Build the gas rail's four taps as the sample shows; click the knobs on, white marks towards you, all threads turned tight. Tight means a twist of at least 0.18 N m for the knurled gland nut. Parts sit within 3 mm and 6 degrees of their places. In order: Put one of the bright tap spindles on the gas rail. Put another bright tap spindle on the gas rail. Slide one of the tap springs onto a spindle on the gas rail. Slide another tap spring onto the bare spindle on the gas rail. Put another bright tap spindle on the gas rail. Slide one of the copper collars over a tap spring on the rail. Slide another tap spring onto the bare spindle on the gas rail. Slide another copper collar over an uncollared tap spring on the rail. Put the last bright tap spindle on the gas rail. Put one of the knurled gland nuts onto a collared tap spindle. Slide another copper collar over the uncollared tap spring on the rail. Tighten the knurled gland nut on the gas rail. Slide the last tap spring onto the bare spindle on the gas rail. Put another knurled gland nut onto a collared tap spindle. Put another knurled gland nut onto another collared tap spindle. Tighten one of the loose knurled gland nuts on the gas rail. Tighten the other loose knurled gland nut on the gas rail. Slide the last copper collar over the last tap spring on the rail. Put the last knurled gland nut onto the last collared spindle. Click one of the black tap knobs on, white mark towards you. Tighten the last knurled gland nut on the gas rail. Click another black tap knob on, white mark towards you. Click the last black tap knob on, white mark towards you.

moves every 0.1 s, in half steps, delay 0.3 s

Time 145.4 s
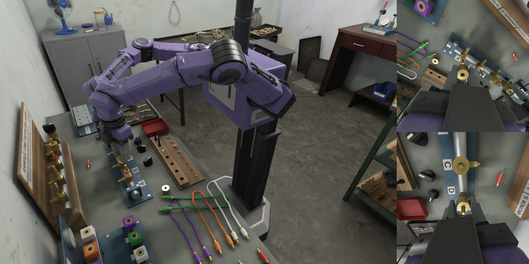C537 R408653448500600500427500431036e436590527 L438634396499600500418499558027e519555397

R500500500500360500500e498538504
R500500500500360500500
R500500500500360500500
R500500500500364500500e500530500 Le500502500
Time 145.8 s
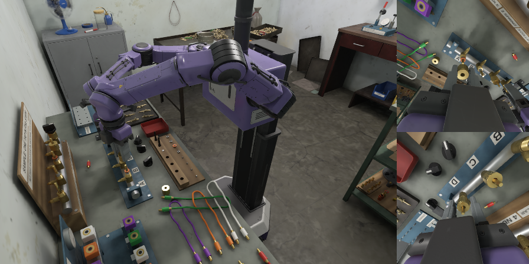C537 R408653448500600500502500400036e435595527 L438634396499600500418499558027e519555397

R502500500500382500500
R502500500500408500500
R500500500500440500500
R500500500500466500500
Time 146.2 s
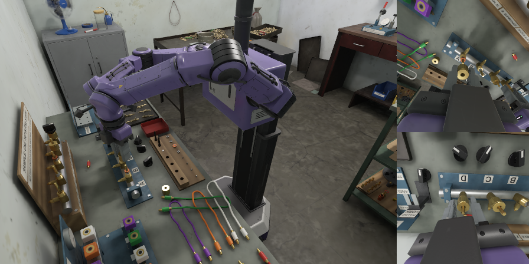C537 R408653448500600500575500434036e435600527 L438634396499600500418499558027e518555397

hold
hold
hold
hold
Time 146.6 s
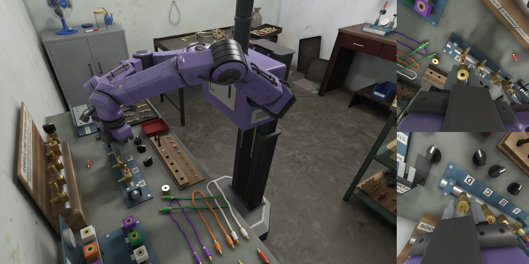C537 R408653448500600500596500472036e435603527 L438634396499600500419499558027e519555397

L500512500
L500526500
L500542500
L500548500
L500550500
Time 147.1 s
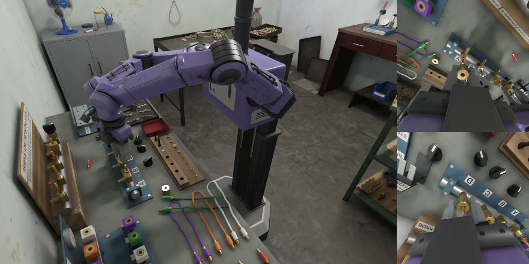C537 R408654448500600500596500473036e435603527 L438635396499600500418499558027e518555397

L502548500
L502538500
L500528500
hold
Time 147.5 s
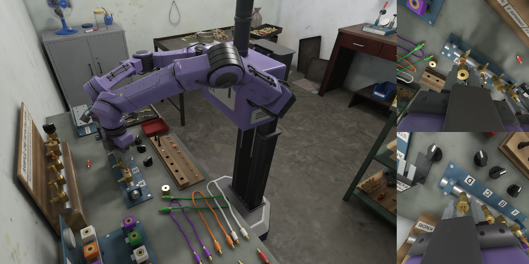C537 R408654448500600500596500473036e435603527 L438643396500600500418500558027e516558397

L500506500
hold
hold
R500498500500516500464 L500514500e497510494
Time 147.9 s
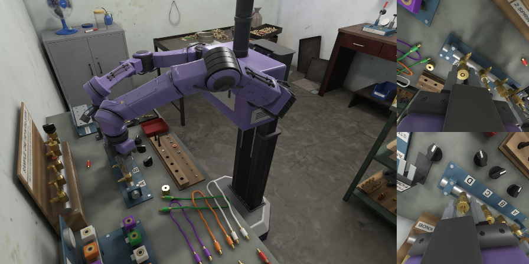C537 R408654448500600500596500473036e435603527 L438648396500600500419500558027e515560397

R500498500500536500500 L500530502e493516493
R500498500500574500500e500492500 L500532502
R500500500500606500500 L500524500500502500500
R500500500500628500500 L500510500500516500500
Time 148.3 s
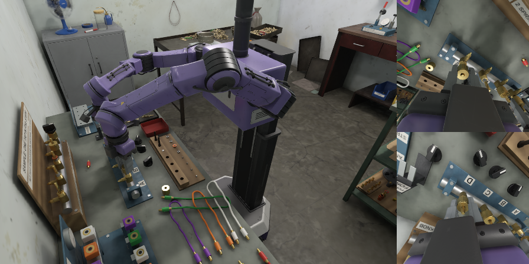C537 R408654448500600500595500469026e435603527 L438650396499600500419499558027e515560396

R500500500500638500500e500468498 L500504500500536500500
R500500500500640500500 L500504500500572500500
R500500500500640500500e502472502 L500504500500604500500
R500500500500640500500 L500506500500628500500
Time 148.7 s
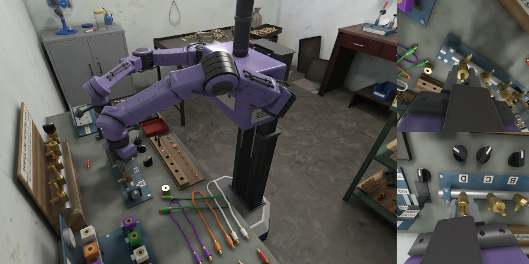C537 R408654448500600500560500420026e435600527 L438653396500600500421500562027e514562395

R500500500500640500500e502472498 L500506500500638500500e508532457
R500500500500640500500 L500504500500640500500
R500500500500640500500e504470498 L500504500500640500500
R500500500500640500500 L500504500500640500500
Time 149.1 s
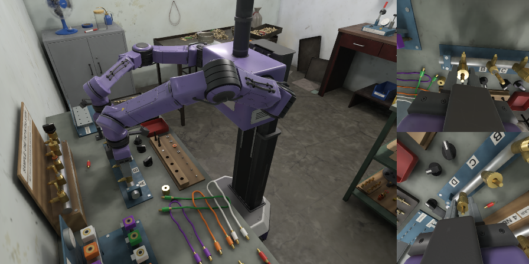C537 R408654448500600500482500402026e435595527 L438653396500600500470500595027e515565391

R500500500500642500500e507470495 L500504502500640500500e508540465
R500500500500640500500 L500504502500640500500
R500500500500640500500e507470493 L500504502500640500500
R500500500502640500500 L500504502500640500500
